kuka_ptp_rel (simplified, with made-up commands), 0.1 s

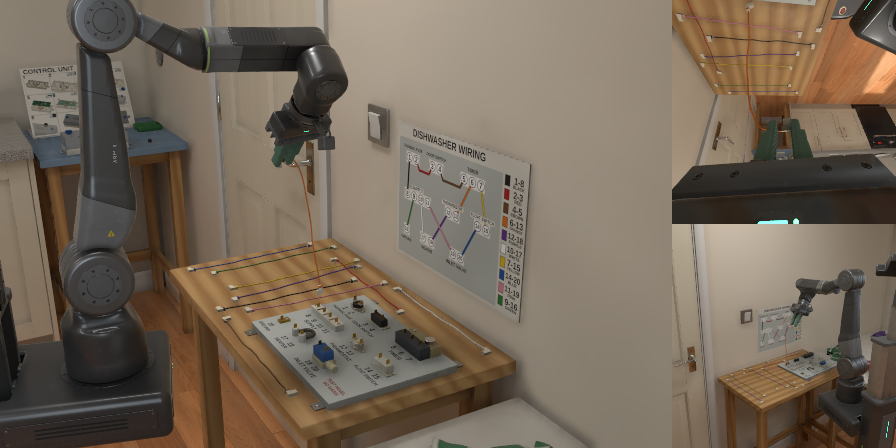R joints -11 14 79 37 96 -103, 417 150 336, -26 56 -79, -91 -42 0, 17. Torso joints 462. Base. Camera 215 -1306 723, 19 92 -34, 98 -21 -1

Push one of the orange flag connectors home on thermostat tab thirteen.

GRIP(0.0)
